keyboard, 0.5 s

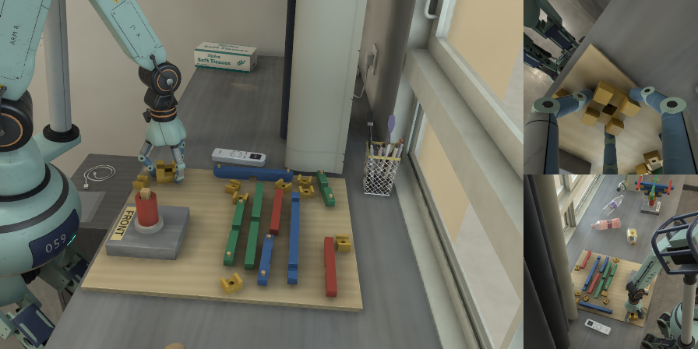R -212 636 996, 1 100 0, 99 -1 14, 61, tips 0 -37 146, 35 19 146, -35 19 146. Base. Camera 1466, 2 54 84, 100 -3 0

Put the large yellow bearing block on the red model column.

> r53 s33 e2 x15 index -1 -1 1 middle -1 1 1
